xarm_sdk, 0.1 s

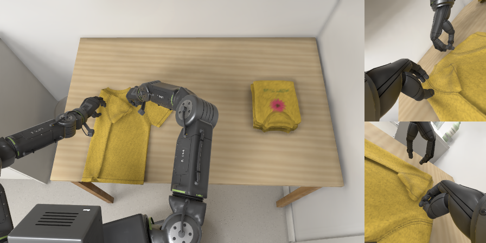R 629 -153 862, 0 0 -100, 70 71 0, 0, tips 12 45 95, 18 39 102, 4 35 95, -10 58 103, -23 60 91. L 636 -8 879, 25 -19 -95, -73 61 -31, 26, tips 12 -20 105, 17 -59 105, 4 -58 105, -10 -59 102, -23 -61 92. Base. Camera 20 -228 1952, 40 -7 -91, -26 -96 -4
right.set_servo_cartesian([628.5, -152.7, 861.8, 180.0, 0.0, 135.5])
right.set_gripper_position(0)
right.move_thumb(12.0, 44.8, 95.3)
right.move_index(18.0, 38.9, 102.5)
right.move_middle(4.2, 35.2, 94.8)
right.move_ring(-10.1, 58.5, 102.5)
right.move_little(-22.8, 59.6, 91.4)
left.set_servo_cartesian([636.4, -7.9, 879.0, -161.8, 0.6, -130.0])
left.set_gripper_position(272)
left.move_thumb(12.4, -20.3, 104.6)
left.move_index(17.3, -59.0, 105.3)
left.move_middle(3.8, -58.5, 105.1)
left.move_ring(-10.3, -59.2, 102.4)
left.move_little(-23.2, -61.0, 91.6)
base.move(0.0, 0.0, 0.0)

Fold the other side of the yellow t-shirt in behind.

right.set_servo_cartesian([622.0, -179.6, 864.8, 180.0, 0.0, 138.5])
right.set_gripper_position(232)
right.move_thumb(9.0, 21.8, 100.3)
right.move_index(21.3, 58.1, 107.6)
right.move_middle(1.2, 53.4, 105.1)
right.move_ring(-10.1, 58.6, 102.5)
right.move_little(-22.8, 59.7, 91.3)
left.set_servo_cartesian([587.4, -11.1, 887.1, -165.6, 0.1, -137.0])
left.set_gripper_position(273)
left.move_thumb(12.4, -20.7, 104.7)
left.move_little(-23.1, -61.0, 91.6)
base.move(0.1, 0.1, 0.0)
